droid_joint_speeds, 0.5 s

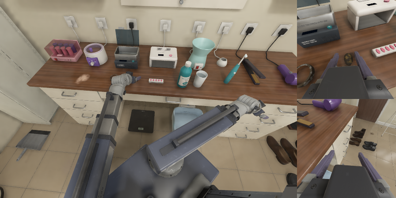R joints 101 2 10 -20 -39 25, -114 -749 27, -36 -73 -59, -90 44 0, 80. L joints -44 60 88 18 -38 -22, 548 -372 26, 43 -68 -59, -84 -54 0, 52. Torso joints 458. Camera 15 -48 619, 45 -37 -81, -64 -77 0

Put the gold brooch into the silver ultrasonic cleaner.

[0.00, 0.000, 0.000, 0.00, 0.00, 0.00, 0.00, 0.00, 0.001, 0.000, 0.00, 0.00, 0.00, 0.35, -0.021]
